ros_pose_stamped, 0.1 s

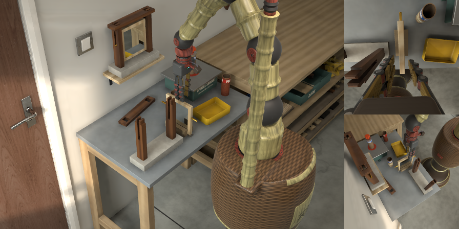R 483 -124 220, -1 0 -100, -8 -100 0, 34. Camera -521 1245 1485, 48 -61 -63, -79 -61 0
pose: {position: {x: 0.4829, y: -0.1237, z: 0.2199}, orientation: {x: -0.999, y: 0.039, z: 0.004, w: 0.000}}
gripper: {position: 0.0344}

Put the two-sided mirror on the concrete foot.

pose: {position: {x: 0.4829, y: -0.1238, z: 0.2180}, orientation: {x: -0.999, y: 0.039, z: 0.001, w: 0.000}}
